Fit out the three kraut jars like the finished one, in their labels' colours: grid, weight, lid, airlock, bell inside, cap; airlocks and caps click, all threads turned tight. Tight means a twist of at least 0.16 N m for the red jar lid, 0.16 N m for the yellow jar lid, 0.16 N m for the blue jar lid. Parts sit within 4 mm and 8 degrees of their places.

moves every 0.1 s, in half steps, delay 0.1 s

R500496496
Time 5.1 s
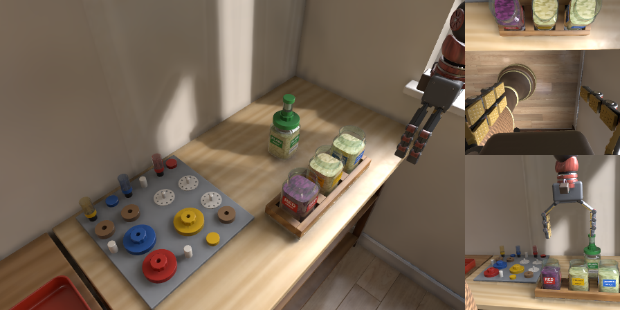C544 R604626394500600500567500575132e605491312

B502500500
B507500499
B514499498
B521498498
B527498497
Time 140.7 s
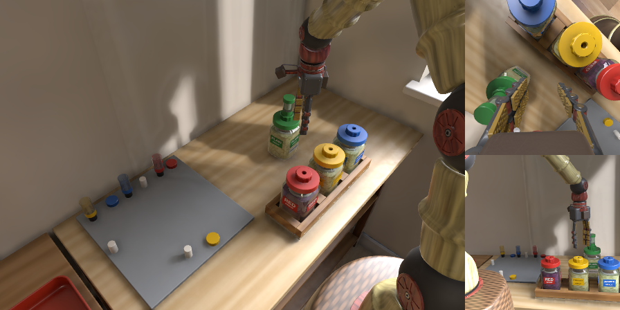C544 R544658451501600500513500401058e561526368

R368526489499418502500
R368528489501418503500
R366528489501418503500
R366526489501420503500
R368524489501420503500
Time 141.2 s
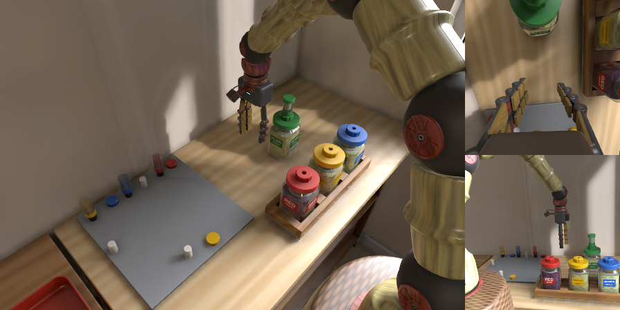C544 R511665449501600500573499432058e546532370

R368524489499418502500
R368524489499418502500
R366524489501418503500
R366520489501418503500
R366516489501420503500
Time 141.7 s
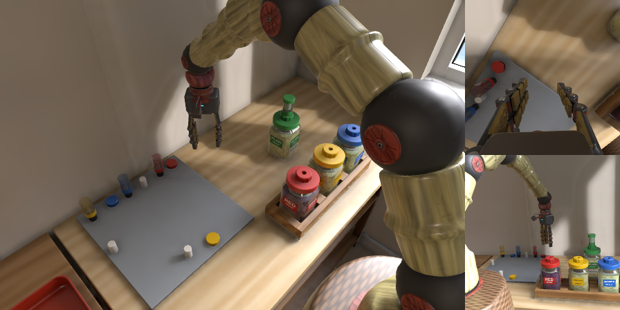C544 R471673446501600500599499510058e522547373

R368514489501420503500
R374512490501424503500
R388508492501432503500
R420502494501450503500
R454498496499470502500
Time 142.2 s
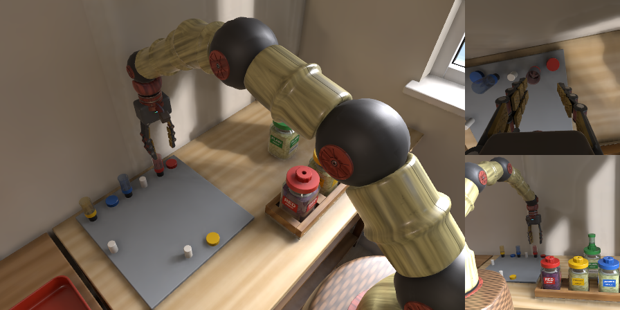C544 R439677444501600500573499568058e506563373

R483496499500486504500
hold
hold
R503496499500502500500
hold
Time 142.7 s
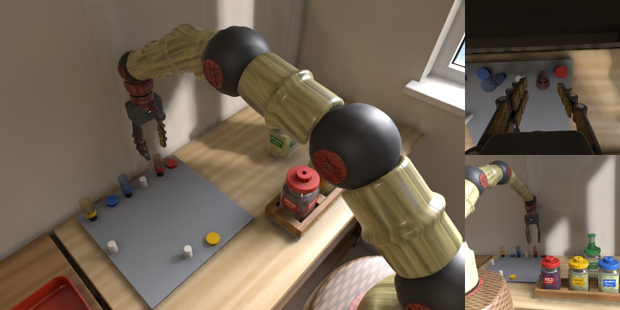C544 R437676444500600500569500573058e505564373

hold
hold
R504496500
R506496501
R508496501
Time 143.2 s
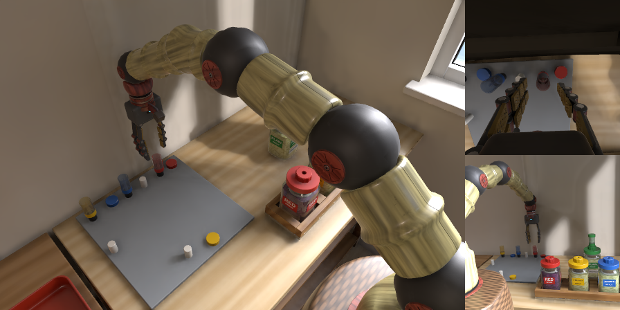C544 R437677444500600500569500572058e505565373

hold
hold
hold
R503512497500500500492
R504528495
R506544496
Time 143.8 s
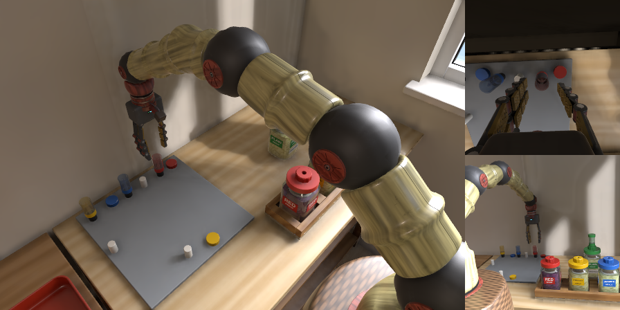C544 R438679444500600500569500572058e504566374

R503546499
R503538499
R503522499
hold
R505500498
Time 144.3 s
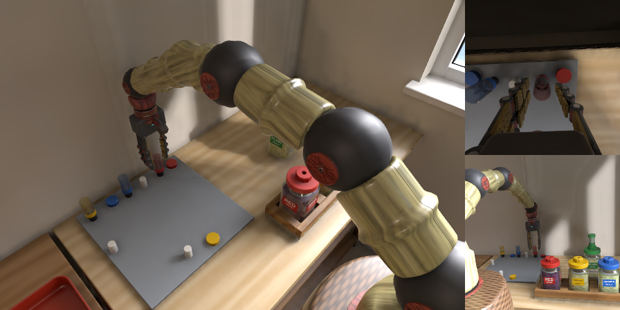C544 R438689444500600500569500572050e503571375

R503496499
hold
hold
hold
hold
